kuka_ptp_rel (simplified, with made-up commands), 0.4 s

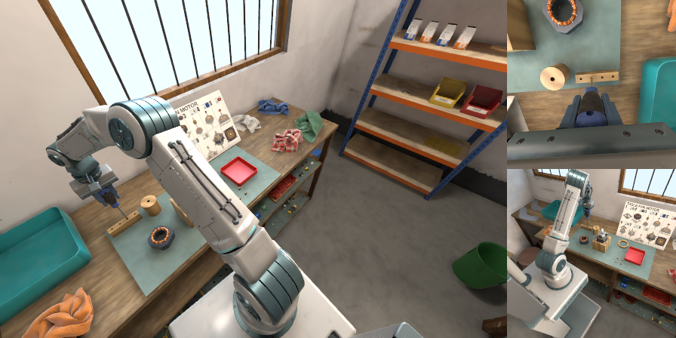R joints -7 46 23 79 -20 59 26, 626 221 182, 0 0 -100, -15 99 0, 31. Torso joints 590. Base. Camera -15 100 781, 53 -43 -73, -63 -77 0

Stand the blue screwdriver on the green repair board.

PTP_REL {A1 -0.22, A2 1.37, A3 -0.60, A4 0.68, A5 -0.41, A6 -2.06, A7 0.23}
GRIP(0.2)
